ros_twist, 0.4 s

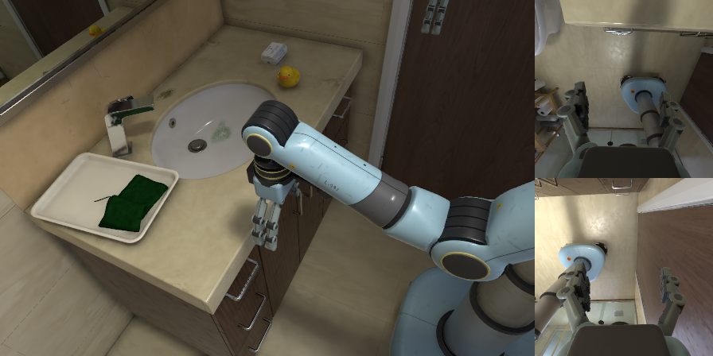R 379 -476 685, 0 0 -100, 0 -100 0, 104. L 501 241 630, 0 0 -100, 0 -100 0, 104. Camera 281 602 1241, 36 -55 -76, -89 -46 -9

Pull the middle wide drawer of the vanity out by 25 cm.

right_twist: {linear: {x: 0.071, y: -0.017, z: -0.065}, angular: {x: -0.09, y: -0.29, z: 0.20}}
right_gripper: {position: 0.104}
left_twist: {linear: {x: 0.000, y: 0.000, z: 0.000}, angular: {x: 0.00, y: 0.00, z: 0.00}}
left_gripper: {position: 0.104}
